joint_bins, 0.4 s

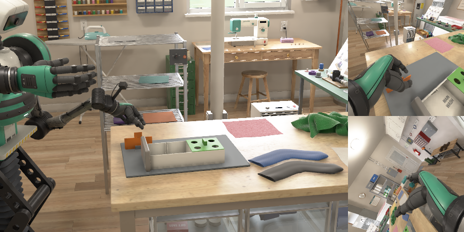R joints 3 35 49 140 -111 66 -87, 393 -343 490, 67 74 7, 74 -67 -5, 96, tips 15 -12 123, 21 106 124, 4 106 125, -13 107 122, -28 104 102. L joints -6 15 -11 132 -34 -94 109, 427 298 117, 66 1 -75, 0 -100 -2, 13, tips 15 -27 124, 15 -66 125, 7 -44 74, -10 -40 66, -21 -39 60. Torso joints 371. Base. Camera 735 -1391 713, -10 94 -31, 99 10 -2

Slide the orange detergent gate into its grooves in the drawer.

127 127 128 128 128 128 128 255 128 128 128 128 128 128 128 128 128 128 128 128 128 128 128 131 120 117 117 101 103 157 34 128 128 128 128 128 128 128 128 128 128 128 128 128 128 128 129 128 128 128
